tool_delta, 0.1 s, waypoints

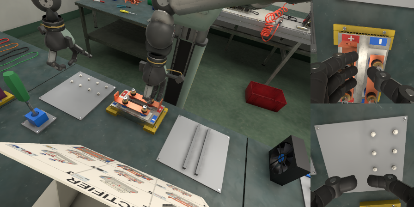R -298 390 535, 0 100 -1, 45 1 89, 13, tips 0 -16 129, 23 102 129, 0 14 130, -23 101 130. L 35 406 421, 0 100 -1, -41 -1 -91, 13, tips 0 16 145, 23 -15 147, 0 -15 146, -23 -15 147. Base. Camera 517, 9 72 69, 99 -12 0

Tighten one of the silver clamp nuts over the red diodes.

R500500500500500501499t500500500i500500500m500500500r500501499 L496486502501501420501t500500500i500500500m500500500r500500500 B500500500
